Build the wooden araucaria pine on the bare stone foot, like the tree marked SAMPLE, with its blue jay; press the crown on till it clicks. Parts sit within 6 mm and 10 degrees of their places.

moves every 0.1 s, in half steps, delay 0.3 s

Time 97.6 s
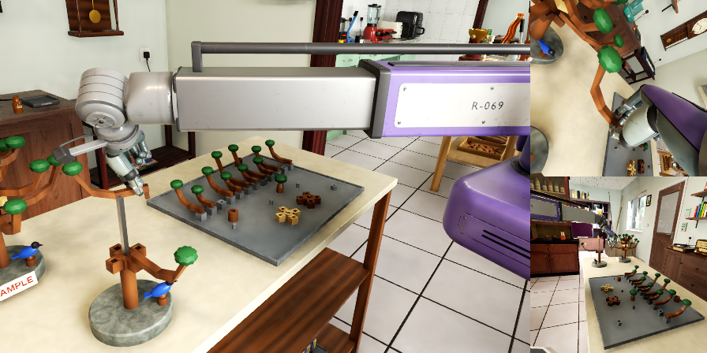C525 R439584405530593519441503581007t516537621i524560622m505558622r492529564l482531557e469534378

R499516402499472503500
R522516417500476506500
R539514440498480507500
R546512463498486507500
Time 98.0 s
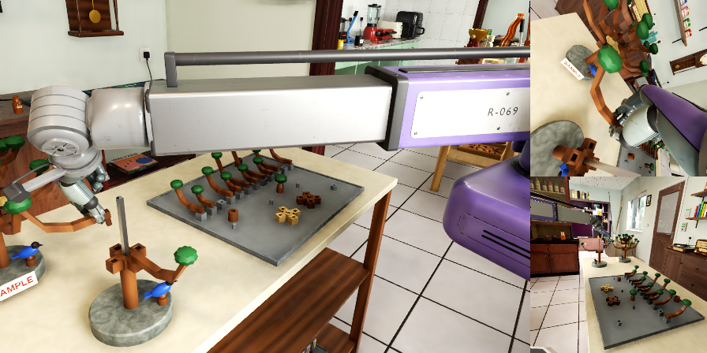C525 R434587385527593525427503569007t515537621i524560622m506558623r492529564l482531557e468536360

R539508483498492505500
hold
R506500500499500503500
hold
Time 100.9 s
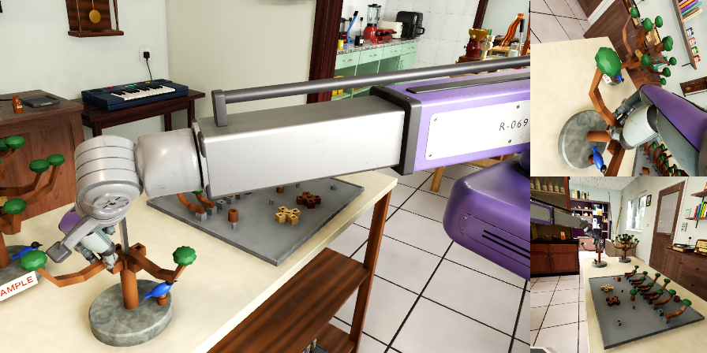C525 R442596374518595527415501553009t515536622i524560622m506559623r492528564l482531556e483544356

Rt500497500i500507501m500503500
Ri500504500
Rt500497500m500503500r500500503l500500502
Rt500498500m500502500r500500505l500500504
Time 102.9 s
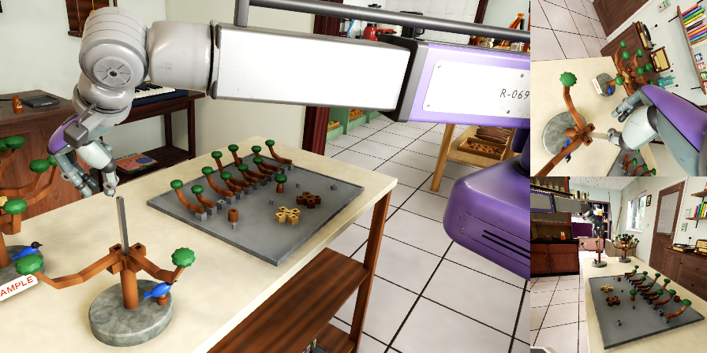C525 R444564381517595526404510527020t515530622i524564623m506565623r492531578l482532570e488514369

R552522611489468500500
R555534618490466502500
R555540618490466502500
R558546621490466502500
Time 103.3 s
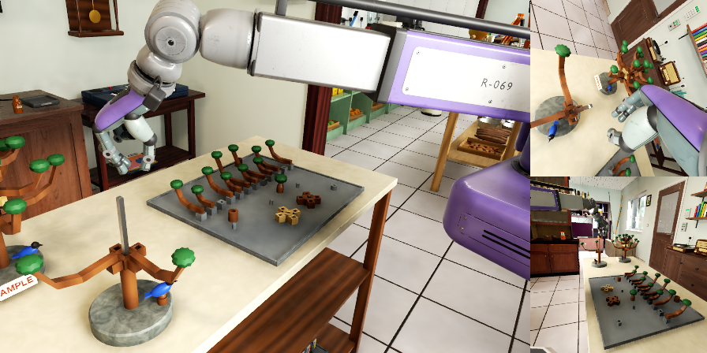C525 R453565400513597523401512505020t515530622i524564623m506565623r492531578l482532570e500515392

R557550622490466502500
R557554624488466502500
R558556626490466502500
R558556626490466502500
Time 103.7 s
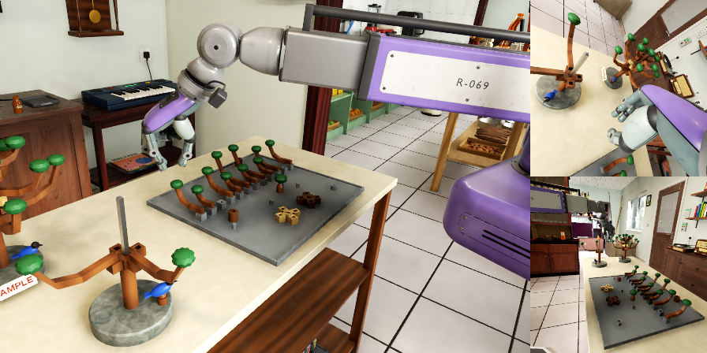C525 R463574423507598518402510481020t515530622i524564623m506565623r492531578l482532570e511522418

R557556624490466502500
R557556624490466502500
R557558622490466502500
R554558621492466501500
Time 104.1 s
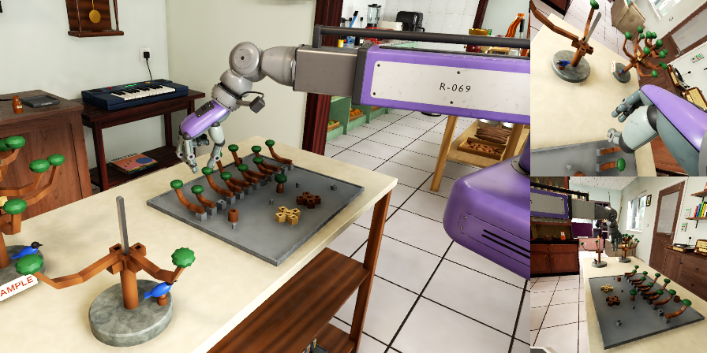C525 R473585446502599511409506459020t515530622i524564623m506565623r492531578l482532570e519532445

R551558620492468501500
R550556616492470501500
R547554615492470501500
R542554606492472501500
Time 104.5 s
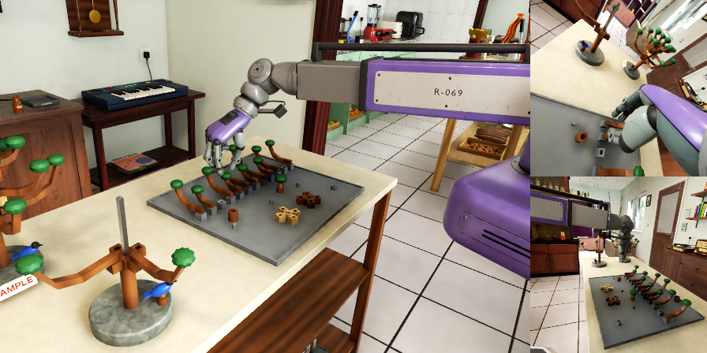C525 R484598472498600504422501437020t515530622i524564623m506565623r492531578l482532570e524543472

R536552600494474500500
R527548588494478500500
R518542577496482500500
R509536557497488499500
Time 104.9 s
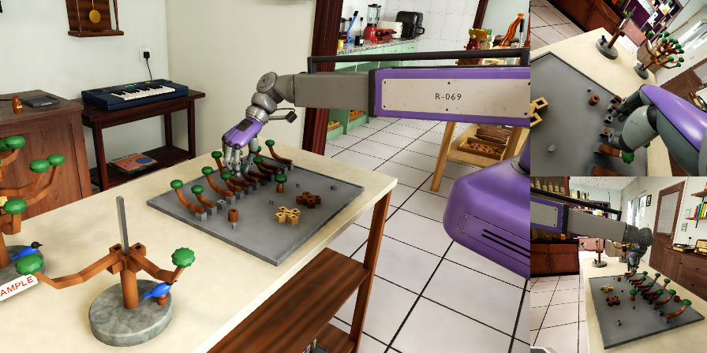C525 R491608490497600498434497425020t515530622i524564623m506565623r492531578l482532570e526554497

R500528540497492499500
R499516520
R501506508500498500500
hold
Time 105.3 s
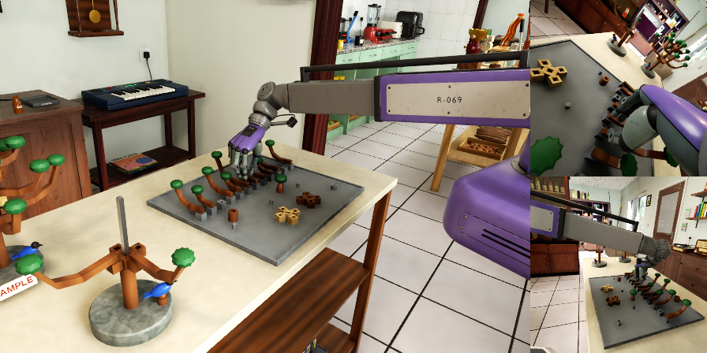C525 R493616502497600495441495419020t515530622i524564623m506565623r492531578l482532570e524561511

R502496499
hold
hold
R502504499
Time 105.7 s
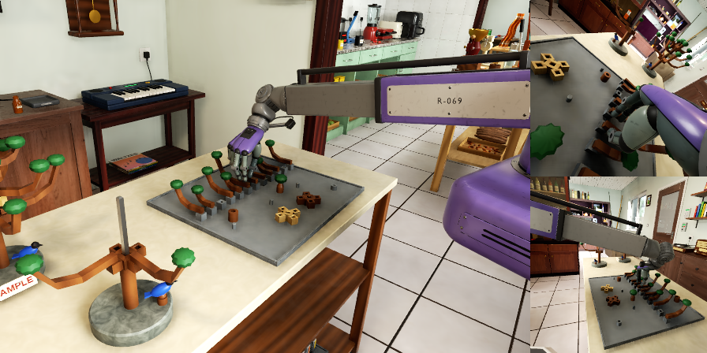C525 R493616503497600495442494419020t515530622i524564623m506565623r492531578l482532570e524562512

R502510499
R502518499
R502522499
R502518499
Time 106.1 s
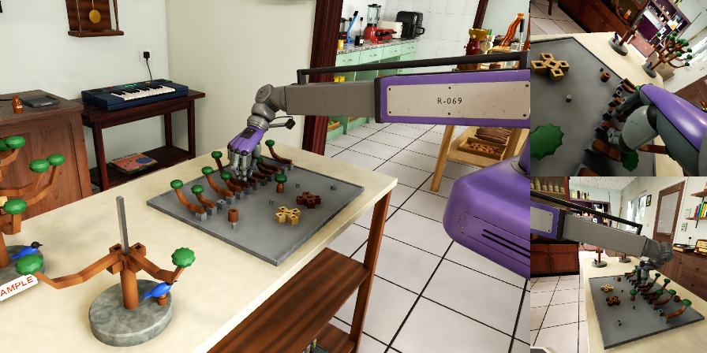C525 R492618503498600495442495419020t515530622i524564623m506565623r492531578l482532570e523563512

R502512499
hold
hold
hold
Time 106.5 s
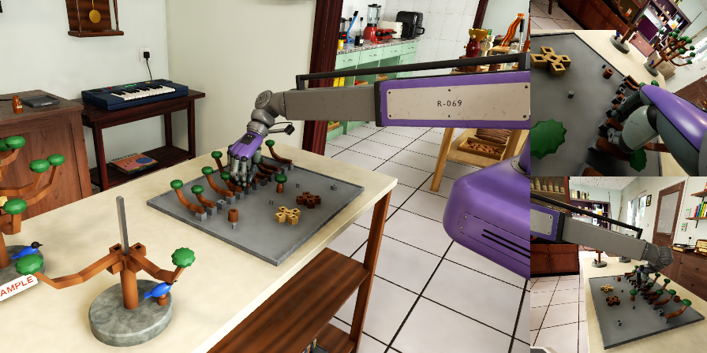C525 R492621503498600495442495419020t515530622i524564623m506565623r492531578l482532570e523566512

R502498499t500503500i500498500m500497500
Rt500504500i500497500m500495500
Rt500504500i500496500
Rt500504500i500496499m500495500
Rt500504500i500496499m500495500
Rm500495500
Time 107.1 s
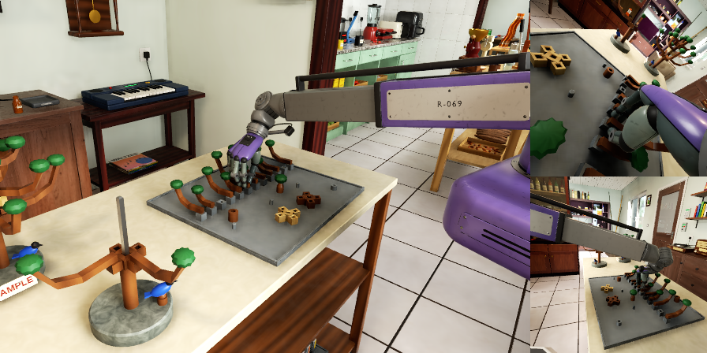C525 R492622503498600495442495419014t515533622i524563623m506562623r492531578l482532570e523567512

Rt500500499i500504501m500499500
Rt501507497i499501500m500496497r500500498l500500499
Rt501514495i499497499m500493496r500499496l501499496
Rt502517493i499492498m500490495
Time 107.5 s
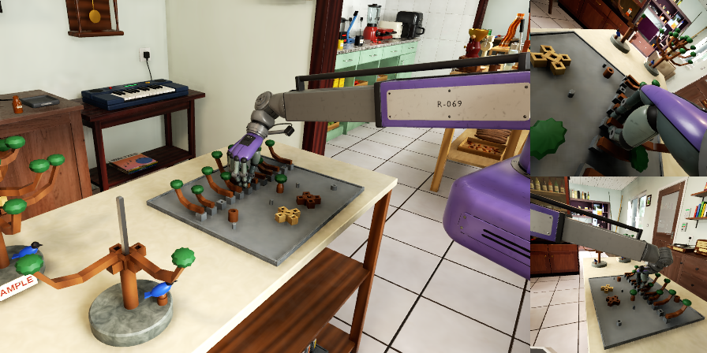C525 R492622503498600495442495419010t515534622i524560622m506559624r492531578l482532570e523567512

Rr500499496l502499496
Rt501515494r500499496l502500496
Rm499490495r500499496l501500496
Rr500499496l501499496
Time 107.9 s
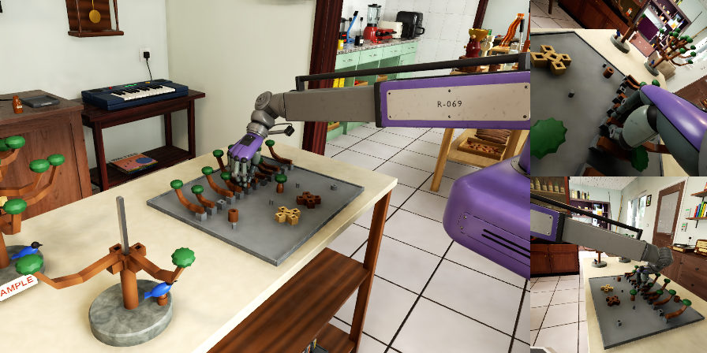C525 R492622503498600495442495419007t516537621i523560622m507558623r492530575l483531566e523567512

Rr500499496l500499496
Rr500499496l500500496
R502492499
R502484499m498490496r500499496l500500498
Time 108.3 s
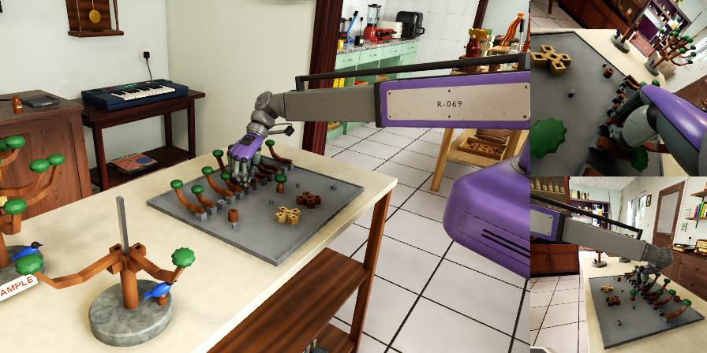C525 R492622503498600495442495419007t516537621i524559622m507558623r492529571l484531562e523567512

R502470499
R503458497r500500496
R501440485501506502500
R497428469503514503500
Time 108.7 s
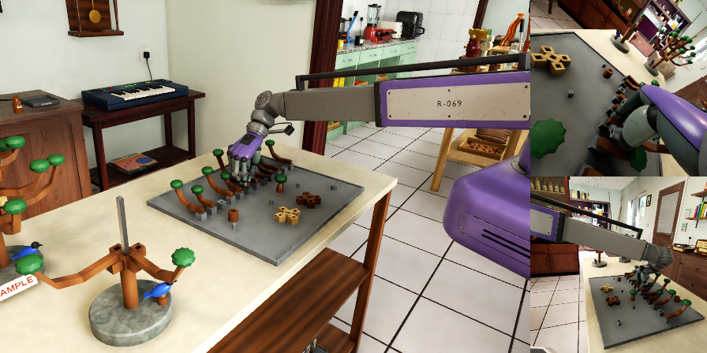C525 R492619503498600495442495419007t516537621i524560622m506558623r492528567l483531558e523565512

R493424453504522505500
R491430441502526506500
R486440435500530506500
R483450427500532504500
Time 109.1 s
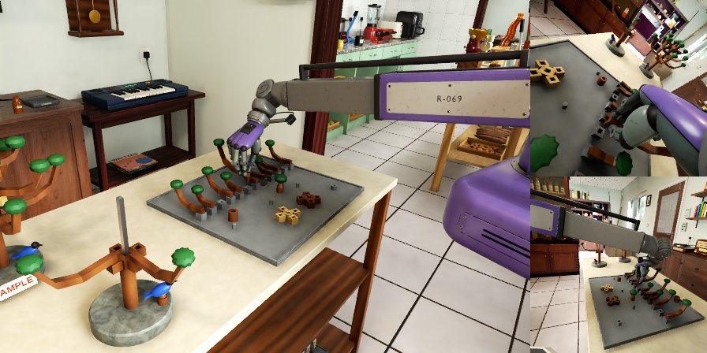C525 R492609500496600497437495422007t516537621i523560622m506558623r492528565l483531557e526554505

R479458420500534504500
R476464413499534503500
R472470410497536503500
R472474408497536503500
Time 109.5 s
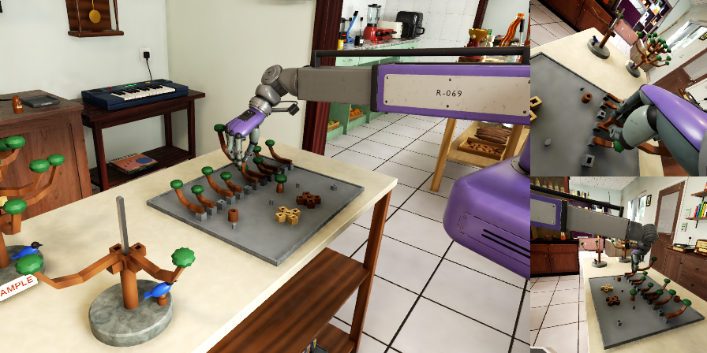C525 R488598487493600498423494436007t516537621i523560622m506558623r492528565l483531557e529545489

R471478406499536503500
R468478403499536503500
R467478401499538503500
R467480401497538503500
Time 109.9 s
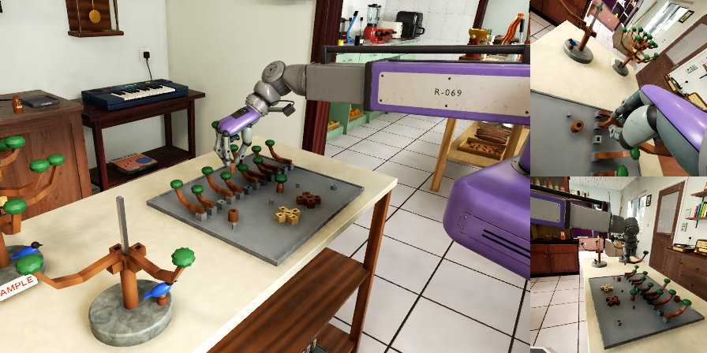C525 R483593470492600499410492456007t516537621i523560622m506558623r492528565l483531557e530542468

R467482401497538503500
R467482401497536503500
R466482399497536503500
R467484401499536503500
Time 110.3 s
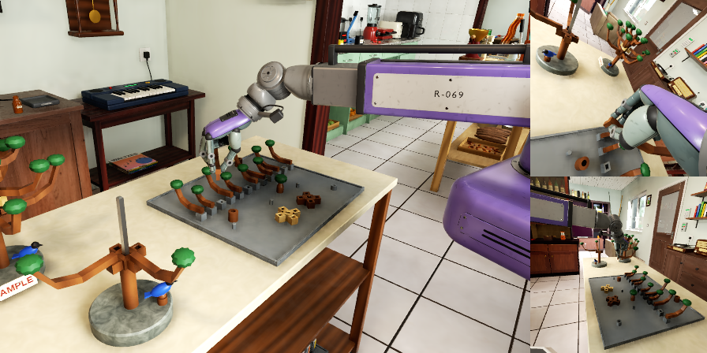C525 R475589449491600500402491483007t516537621i523560622m506558623r492528565l483531557e529539446

R466486399499538503500
R465486402497536503500
R465486402497536503500
R467488406497536503500
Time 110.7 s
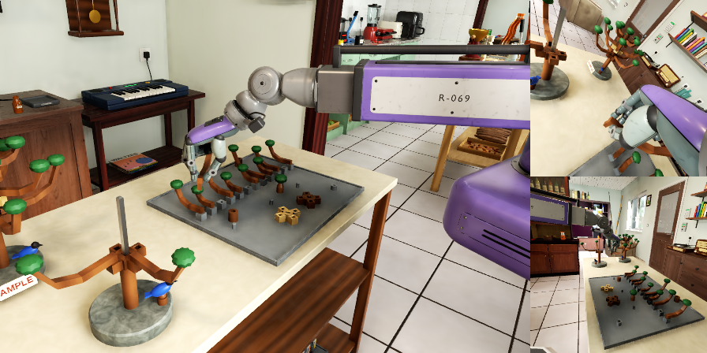C525 R469587432490599502401490505007t516537621i523560622m506558623r492528565l483531557e526537424

R468490409499534503500t500514494r500501498
R469494411496532501500
R468498416496530501500
R470502421498528501500
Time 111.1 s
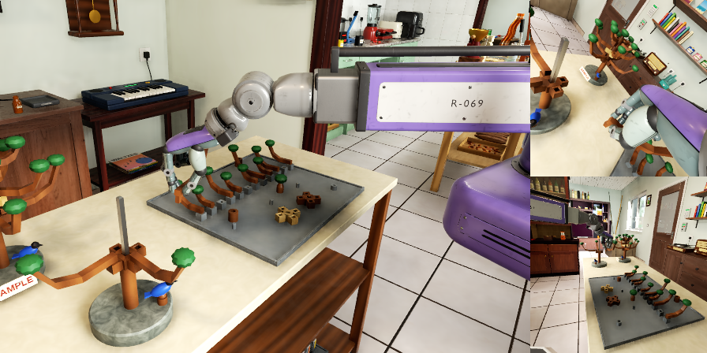C525 R462585413489599503405488528007t516537621i523560622m506558623r492528565l483531557e520536403

R475510433498524501500
R478516442498522501500
R484524457498516501500
R489524470500510500500
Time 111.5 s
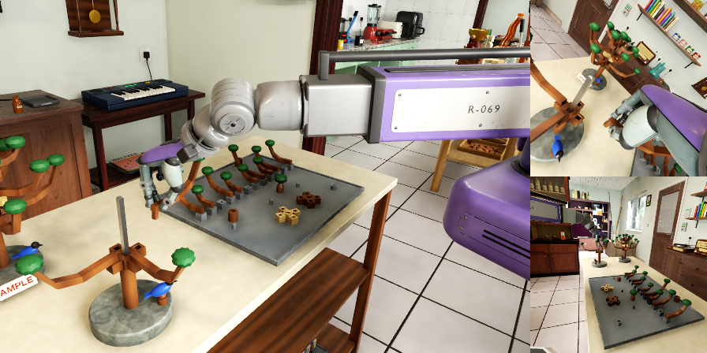C525 R456585396489599504413488548007t516537621i523560622m506558623r492529564l483531557e513536386

R494518485
hold
hold
hold
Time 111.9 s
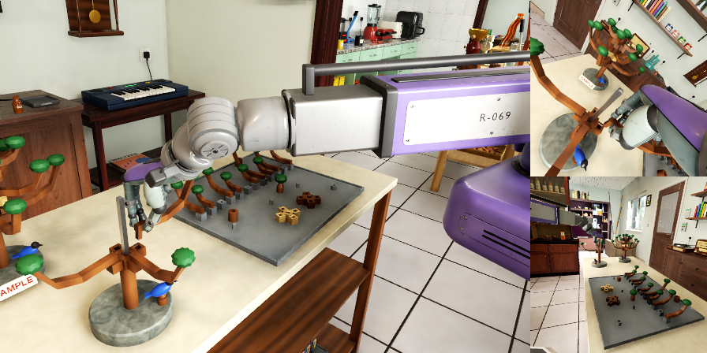C525 R453589389489599504417488555007t516537621i523560622m506558623r492529564l483531557e509540379

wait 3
R501498502
hold
R501498502500502500500
hold
Rt499514494
R503500501500498500500
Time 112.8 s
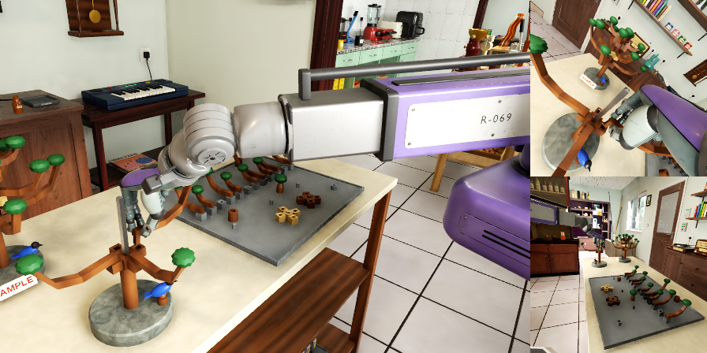C525 R453590389489599504417489555007t516537621i523560622m506558623r492529564l483531557e508540379

R503500501500494500500
R504502500502490499500
R503506501
R503510501
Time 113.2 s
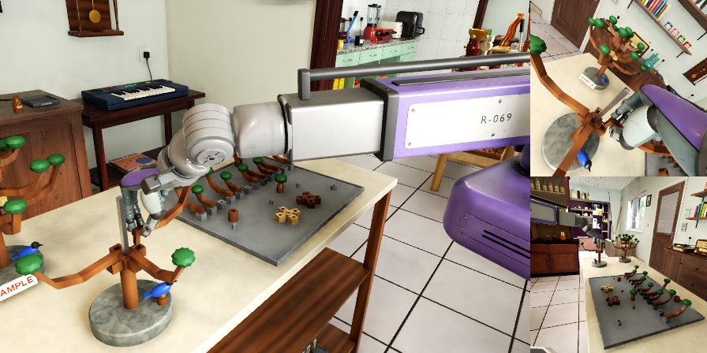C525 R453590389489599504417489554007t515537621i523559622m506558623r492529564l483531557e508541379

R501510502
R502508499
R502508499
R503510501
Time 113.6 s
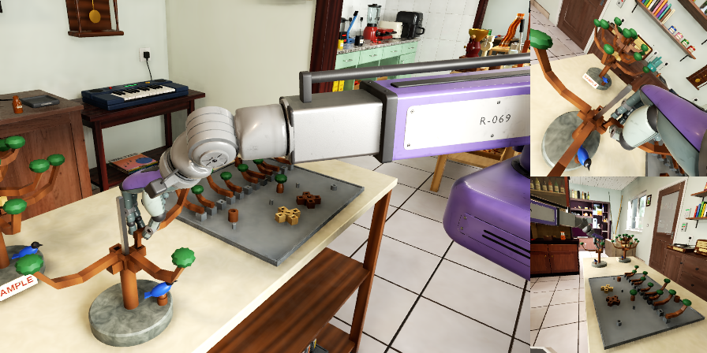C525 R453592389489599505415488552007t515537621i523559622m506558623r492529564l483531557e509542379

R501510502
R501510502500498500500
R500508500
R501508502
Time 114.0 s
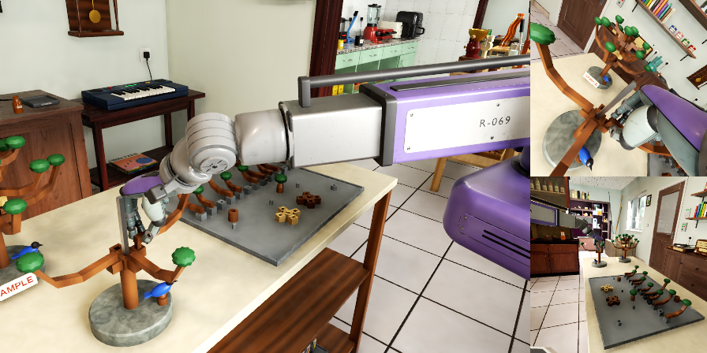C525 R453594389489599505415488552007t515537621i523559622m505558623r492529564l483531557e509544379

hold
hold
Rt500513495i499493498m500490495
hold
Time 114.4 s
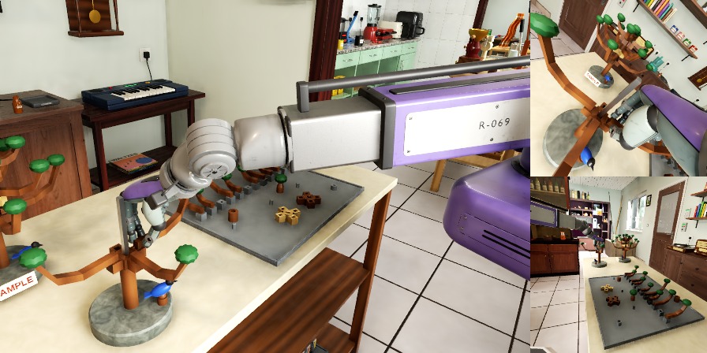C525 R453596389489599505415488551007t515537621i523559622m505558623r492529564l483531557e509545379

hold
Rt500507498i499497499m500495498
Rt500501500i500501500m499500500r500500499
Rt500500499m499501500r500500499
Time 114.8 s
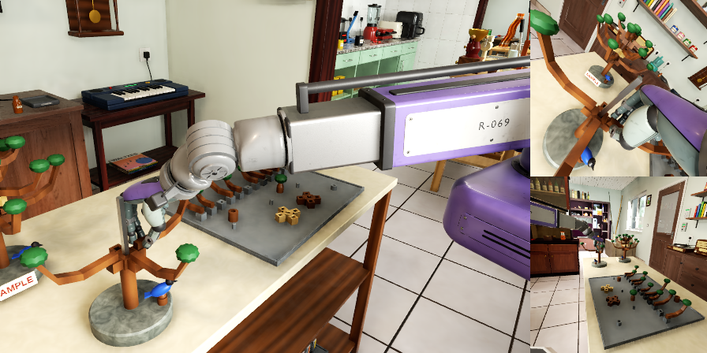C525 R453596389489599505415488551007t515536621i523559622m506558623r492529564l483531557e509545379

Rt500500499i500501500m500501500r499500500
Rt500499500i500501500m500501500r499500500
Ri500501500m500501500r500500499
Rt499497500i500503500m500503500r500500499
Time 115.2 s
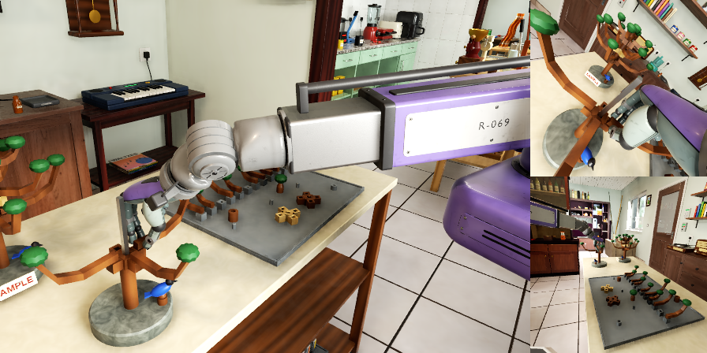C525 R453596389489599505415488551010t515535621i523561622m505560623r492529565l483531557e509545379

R502498499i500502500
Rt500498500i500501500
Rt500498500i500501500m500503499r500501506l500500506
R503496501m500503500r500501507l500500505
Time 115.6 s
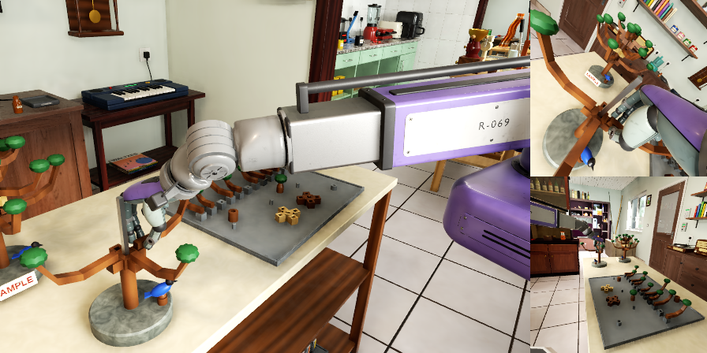C525 R453596389489599505415488551015t515533621i523563622m506562623r492529565l483530557e509545379

R503492501t500499501i500501501r499501505l500501509
R501486502t500499501m501501500r499500503l500501505
R501476502r499501506l500501507
R499466513500496500500l500501506
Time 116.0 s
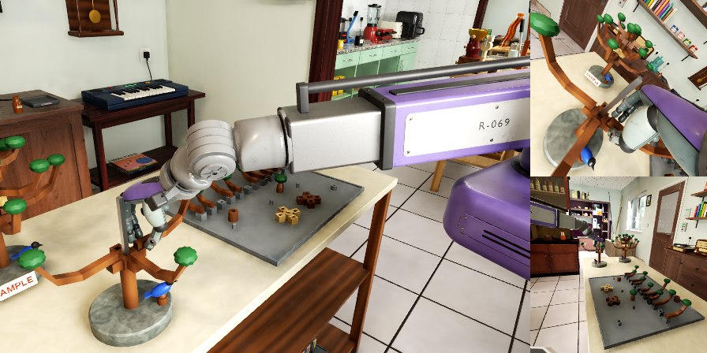C525 R453595389489599505415488551019t515531621i523564622m506565623r492530571l483530562e509545379

R492454535499490498500i500501500r500501503
R486452559498484494500r500501502
R482456577498478494500l500501502
R486468593498472494500
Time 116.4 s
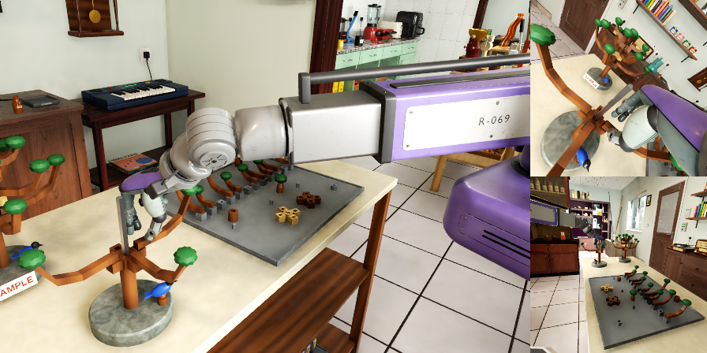C525 R452589391490599504413489549020t515530622i523564623m507565623r491531577l482531569e508540382

R490478604498468494500
R503490610498466494500
R517498613499464496500
R534508613499464498500
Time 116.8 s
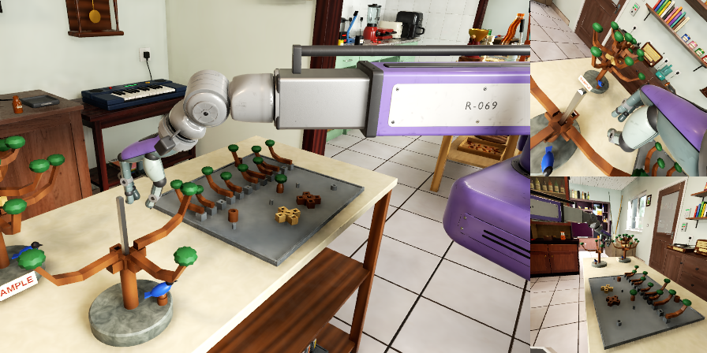C525 R449583408494600501406494533020t515530622i523565623m507565623r491532579l482532570e505533401

R547516615500462500500
R556522614500462500500
R562526613500460500500
R569530615500460500500
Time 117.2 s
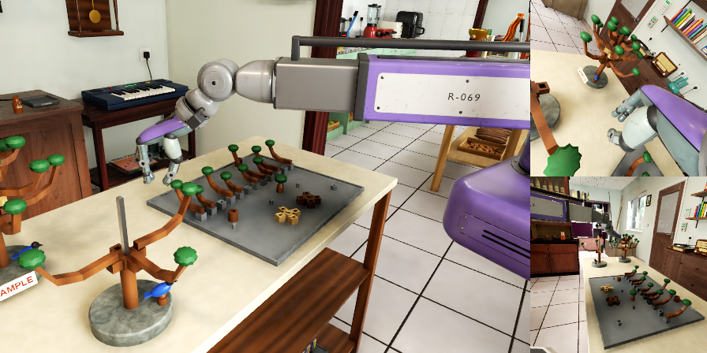C525 R455585432496600499400496506020t515530622i523565623m507565623r491532579l482532571e509534425

R573532614500460500500
R575532615500460500500
R575534615502460499500
R577536614502460499500
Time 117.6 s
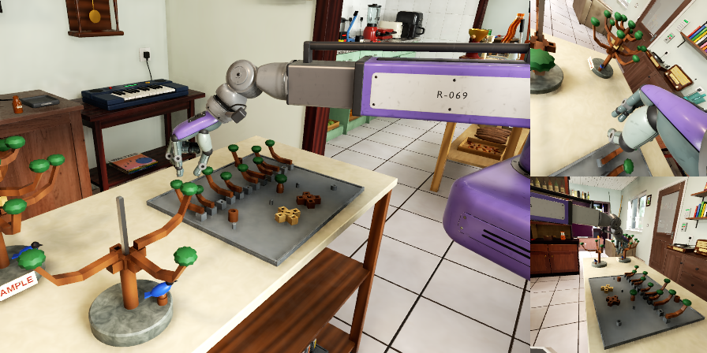C525 R468591454496600498402495480020t515530622i523565623m507565623r491532579l482532571e518539450

R576536612500460500500
R576536612499460498500
R576536610499460498500
R573536607502462499500
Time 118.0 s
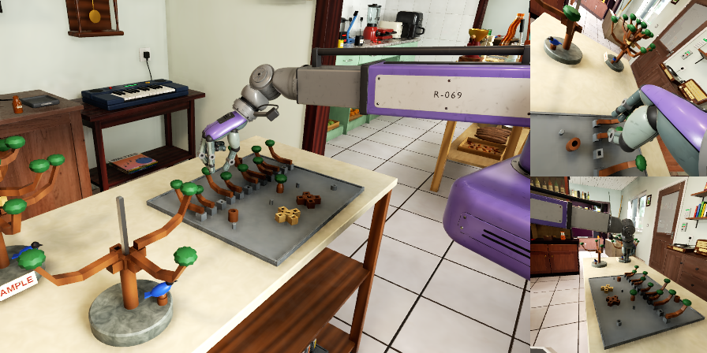C525 R480597473496600497410495458020t515530622i523565623m507565623r491532579l482532571e526545475

R570538606502464499500
R563538600502466499500
R556536597501468497500
R546536589501472497500
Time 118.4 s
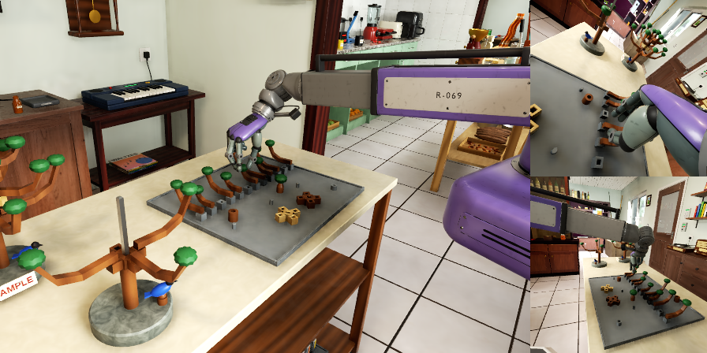C525 R496606497496600496425494434020t515530622i523565623m507565623r491532579l482532571e532552499

R535536581501476497500
R521534567499480498500
R508530550500486500500
R501520532502492499500
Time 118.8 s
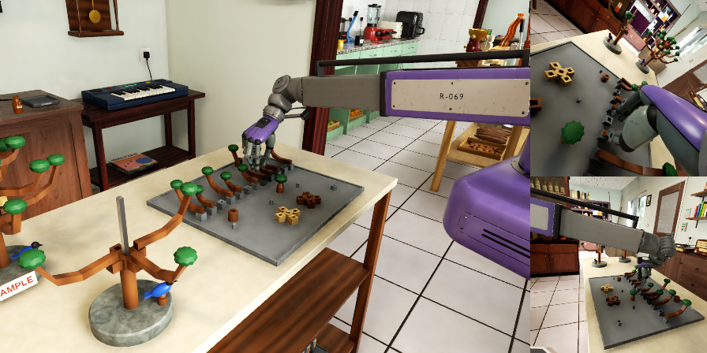C525 R503613513497600495438494422020t515530622i523565623m507565623r491532579l482532571e535558518

R499508513502498499500
hold
hold
hold
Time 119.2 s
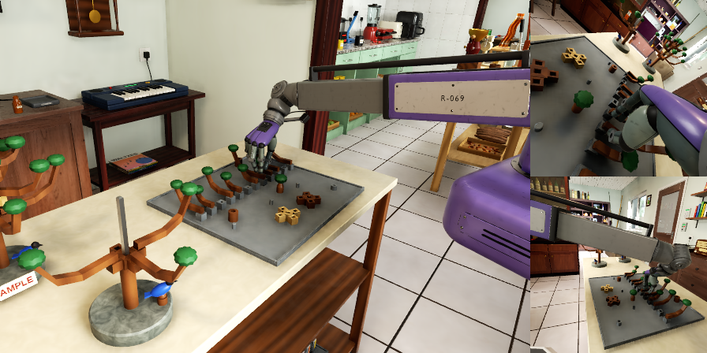C525 R504617519497600495442494419020t515530622i523565623m507565623r491532579l482532571e533563526

hold
hold
hold
R503498497
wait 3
